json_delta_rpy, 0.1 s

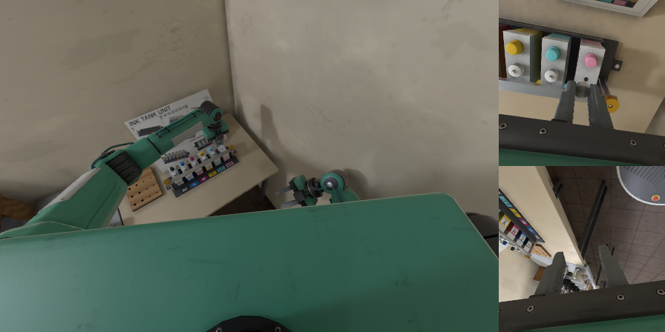R 316 -161 184, 4 67 -74, -82 -40 -41, 44. L 649 91 140, 0 0 -100, 47 -88 0, 17. Base. Head -6 61. Camera 120 -9 825, 49 -5 -87, -11 -99 0

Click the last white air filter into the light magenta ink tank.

{"left": {"position": {"x": 0.6, "y": -2.9, "z": -6.0}, "grip": 0.00}}
